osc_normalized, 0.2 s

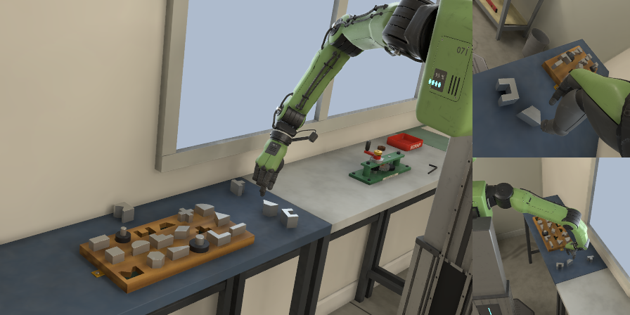R 125 -534 79, 1 -10 -99, 84 55 -4, 20, tips 15 23 124, 15 71 125, 6 44 74, -10 40 66. Camera 1027 753 786, -48 -79 -37, -87 48 12

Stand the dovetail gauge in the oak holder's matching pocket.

[-0.027, 0.041, -0.085, -0.087, -0.009, -0.024, 0.59, 0.000, 0.000, 0.000, 0.000, 0.000, 0.000, 0.000, 0.000, 0.000, 0.000, 0.000, 0.000]
